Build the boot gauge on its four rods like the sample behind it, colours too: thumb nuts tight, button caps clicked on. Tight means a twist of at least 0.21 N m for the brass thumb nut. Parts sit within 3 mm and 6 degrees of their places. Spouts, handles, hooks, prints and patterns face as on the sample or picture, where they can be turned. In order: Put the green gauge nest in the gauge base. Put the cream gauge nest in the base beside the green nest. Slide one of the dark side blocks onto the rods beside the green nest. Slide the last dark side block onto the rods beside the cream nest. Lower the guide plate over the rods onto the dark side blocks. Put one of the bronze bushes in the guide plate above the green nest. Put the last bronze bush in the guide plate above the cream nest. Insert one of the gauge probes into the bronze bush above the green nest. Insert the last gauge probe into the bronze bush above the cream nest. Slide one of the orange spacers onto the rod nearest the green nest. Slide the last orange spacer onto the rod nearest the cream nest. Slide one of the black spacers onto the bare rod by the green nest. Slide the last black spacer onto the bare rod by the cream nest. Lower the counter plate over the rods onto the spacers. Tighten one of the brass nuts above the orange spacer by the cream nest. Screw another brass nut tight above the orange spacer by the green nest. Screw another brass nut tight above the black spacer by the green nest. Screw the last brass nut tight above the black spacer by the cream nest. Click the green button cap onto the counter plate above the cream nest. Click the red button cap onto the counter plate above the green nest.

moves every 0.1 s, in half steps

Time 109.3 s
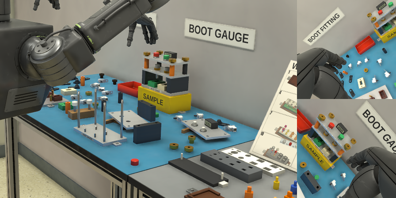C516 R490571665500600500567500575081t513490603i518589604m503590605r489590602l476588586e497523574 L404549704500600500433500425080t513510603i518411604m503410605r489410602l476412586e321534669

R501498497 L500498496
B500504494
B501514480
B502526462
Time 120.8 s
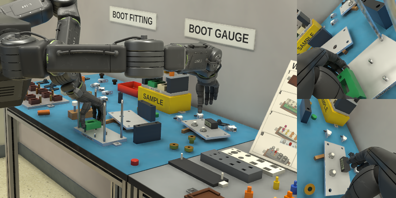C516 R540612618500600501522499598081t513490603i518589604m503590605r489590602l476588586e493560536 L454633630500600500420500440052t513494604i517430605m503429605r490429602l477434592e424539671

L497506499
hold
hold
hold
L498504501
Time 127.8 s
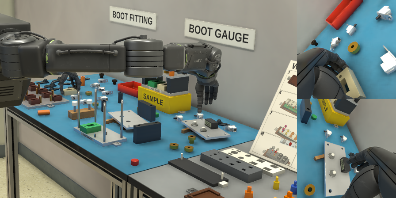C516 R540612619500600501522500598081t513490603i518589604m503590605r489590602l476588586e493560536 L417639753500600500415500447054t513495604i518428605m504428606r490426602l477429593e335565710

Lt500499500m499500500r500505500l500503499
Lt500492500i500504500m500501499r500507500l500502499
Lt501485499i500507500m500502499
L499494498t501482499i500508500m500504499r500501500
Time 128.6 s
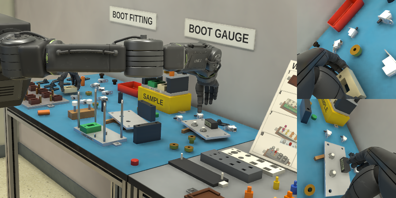C516 R540612619500600500522500598081t513490603i518589604m503590605r489590602l476588586e493560536 L417636752500600500415500447052t514493605i518429606m503428605r490429602l477432592e334565710

L518426440i500510499
L531416410
L536412388500498500500
L542416373
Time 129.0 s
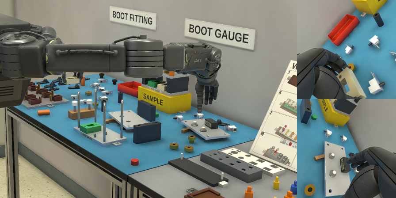C516 R540612619500600500522500598081t513490603i518589604m503590605r489590602l476588586e493560536 L422622738500600500415500447052t513494605i518429605m503429605r490429602l477433592e330564708

L545420367500496500500
L547426363
L548430360498496501500t499483498e549466515
L549436358
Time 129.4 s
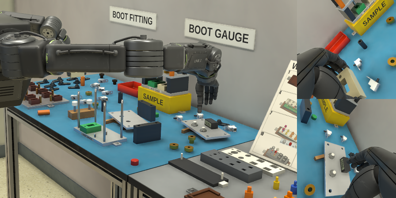C516 R540612619500600500522500598081t513490603i518589604m503590605r489590602l476588586e493560536 L430610715500600500417500445052t513494605i518429605m503429605r490429602l477433592e334561710

L548438356498498501500
L546444354500498500500
L547448352500496500500e611434511
L549454351e628408497
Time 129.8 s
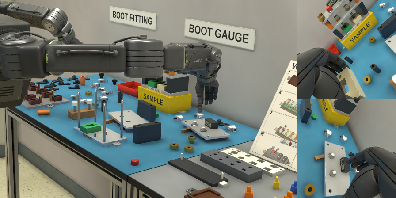C516 R540612619500600500522500598081t513490603i518589604m503590605r489590602l476588586e493560536 L438601692500600501418501443052t513494604i518429605m503429605r490429602l477433592e348553712

L551458349e641380475
L549466351498498501500e645360447
L549472351498496501500e647356418
L548482349e644366394
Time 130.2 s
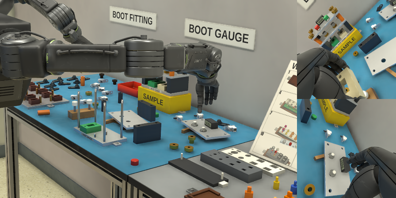C516 R540612619500600500522500598081t513490603i518589604m503590605r489590602l476588586e493560536 L447595667500600500419500442052t513494604i518429605m503429605r490429602l477433592e372532706

L548490349500496500500e641388377
L549504351500496500500e638416368
L547518352e631440360
L548540356497496499500e630476366
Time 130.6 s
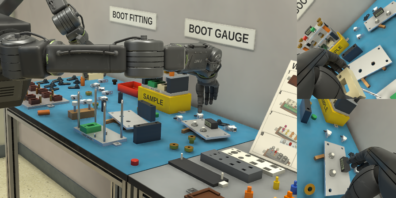C516 R540612618500600501522499598081t513490603i518589604m503590605r489590602l476588586e493560536 L455596643499600501420500440052t513494604i518429605m503429605r490429602l477433592e395515684

L545560364e627510377
L538588380497498499500e625552401
L532610400e624604439
L522628427e611646476
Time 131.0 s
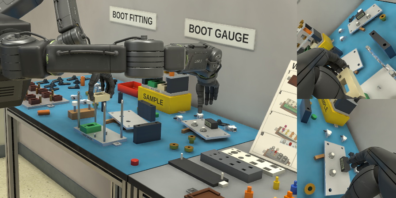C516 R540612618500600501522499598081t513490603i518589604m503590605r489590602l476588586e493560536 L462611623499600501421500439052t513494604i518429605m503429605r490429602l477433592e416521666

L514634450e592668502
L506618471e563654512
L501590486e537614508
L497554495
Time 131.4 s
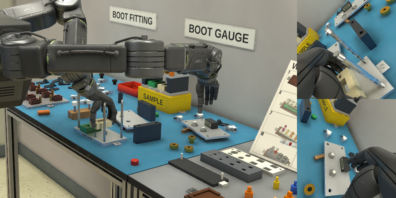C516 R541612619500600501522499598081t513490603i518589604m503590605r489590602l476588586e493560536 L464628618499600500421499439052t513494604i518429605m503429605r490429602l477433592e428545666

L497526499
hold
hold
hold
hold
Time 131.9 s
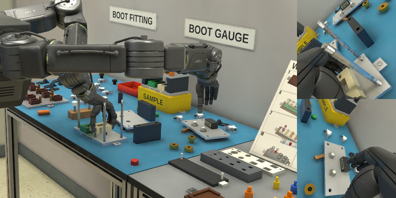C516 R540612618500600501522499598081t513490603i518589604m503590605r489590602l476588586e493560536 L464632618500600500421500439052t513494604i518429605m503429605r490429602l477433592e429548666

hold
hold
L495498503
Lt501483498r500503501
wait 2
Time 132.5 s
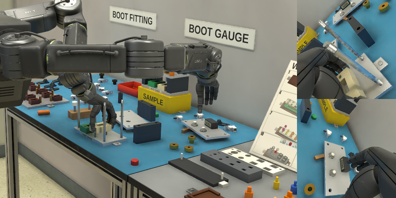C516 R540612618500600501522499598081t513490603i518589604m503590605r489590602l476588586e493560536 L463631618500600500421500439052t513494604i518429605m503429605r490429603l477433592e429548666

hold
L499502498
L499506498
L500508500500502500500
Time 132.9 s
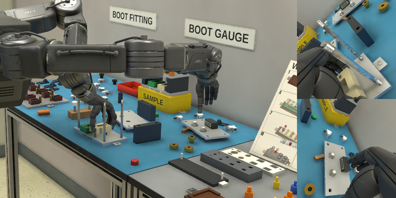C516 R540612618500600501522499598081t513490603i518589604m503590605r489590602l476588586e493560536 L464632618500600500421500439052t513494604i518429605m503429605r490429603l477433592e429548666

L498508501
L498506501
L497506499
L497506499
